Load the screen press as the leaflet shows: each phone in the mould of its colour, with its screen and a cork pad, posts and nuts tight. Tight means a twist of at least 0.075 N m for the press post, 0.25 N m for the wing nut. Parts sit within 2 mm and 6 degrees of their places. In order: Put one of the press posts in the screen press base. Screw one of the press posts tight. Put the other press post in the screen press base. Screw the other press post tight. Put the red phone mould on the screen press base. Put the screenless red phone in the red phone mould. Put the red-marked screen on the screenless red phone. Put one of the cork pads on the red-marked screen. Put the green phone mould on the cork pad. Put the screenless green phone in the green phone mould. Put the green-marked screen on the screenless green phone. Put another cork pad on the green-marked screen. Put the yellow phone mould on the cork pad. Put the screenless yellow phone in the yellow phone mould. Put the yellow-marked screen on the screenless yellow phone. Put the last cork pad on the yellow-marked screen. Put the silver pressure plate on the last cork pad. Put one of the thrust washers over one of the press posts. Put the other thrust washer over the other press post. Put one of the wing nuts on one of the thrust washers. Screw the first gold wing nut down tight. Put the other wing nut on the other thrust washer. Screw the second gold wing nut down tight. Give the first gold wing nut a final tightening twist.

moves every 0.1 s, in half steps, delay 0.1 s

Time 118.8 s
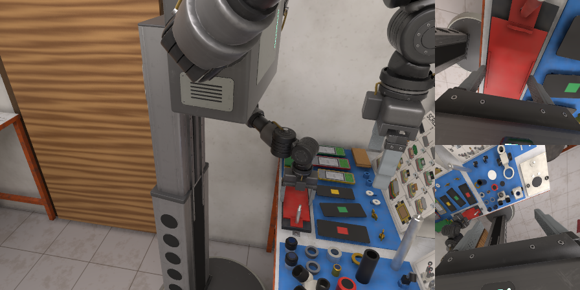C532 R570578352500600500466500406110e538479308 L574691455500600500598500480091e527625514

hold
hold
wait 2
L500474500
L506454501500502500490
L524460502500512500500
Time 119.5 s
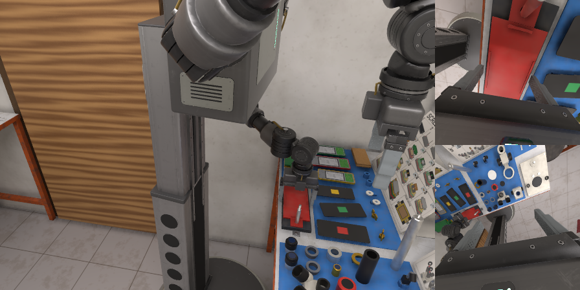C532 R570578352500600500466500406110e538479308 L574688455500600500598500480098e529624516

L546484505498526501500
L574498522501542502500
L591502544500556500500
L596502570500564500500
L589504591500568500500
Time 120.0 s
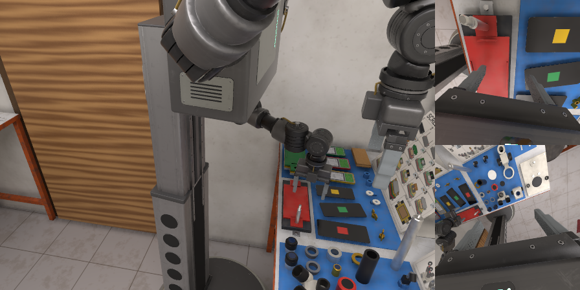C532 R570578352500600500466500406110e538479308 L590685461500600500587500450088e528626506

L584504604502570499500
L575504609502570499500
L570504612500568500500
L567506615500570500500
L564506617502570499500
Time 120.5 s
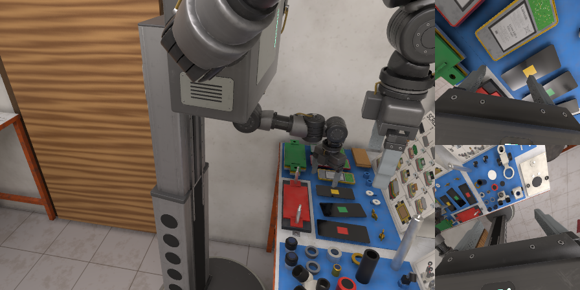C532 R570578352500600500466500406110e538479308 L610686487499600499543500410088e535627495

L559506618502568499500
L554504615502564499500
L546502601502558499500
L535500579502544499500
L522500549500528500500
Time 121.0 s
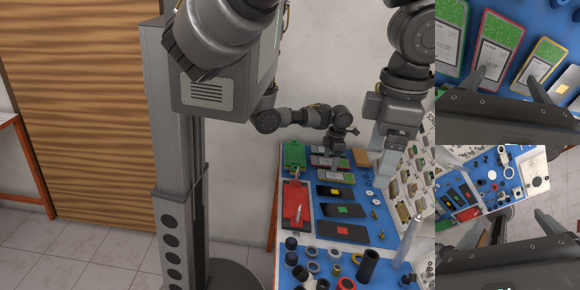C532 R571578353500600500466500406110e538479308 L623688514500600500489500401088e550627499

L510500523500514500500
hold
hold
hold
hold
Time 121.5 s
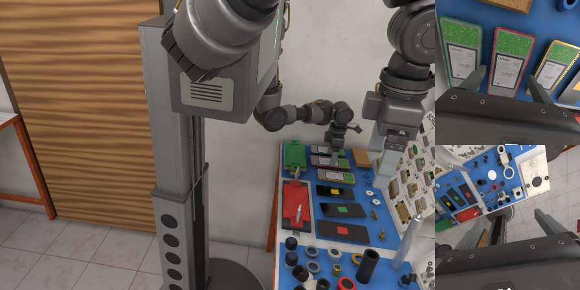C532 R570578352500600500466500406110e538479308 L625688519500600500480500402088e552626500

L498508501
L498514501
L498516501
L500512500
L500510500
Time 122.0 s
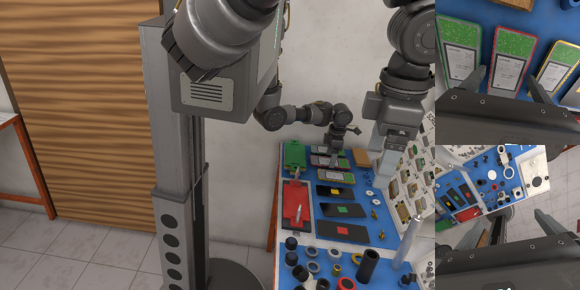C532 R570578352500600500466500406110e538479308 L625691519500600500480500402088e552626501

L500508500
hold
L502502499
hold
L500500500500500500478
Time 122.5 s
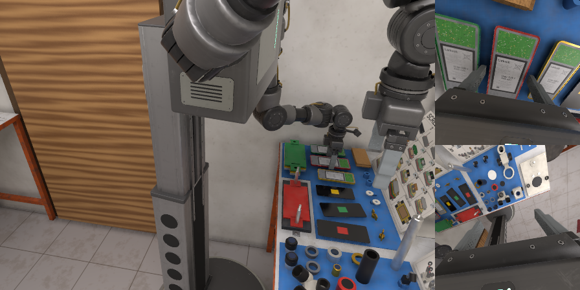C532 R570578352500600500466500406110e538479308 L625692519500600500480500402088e552626502

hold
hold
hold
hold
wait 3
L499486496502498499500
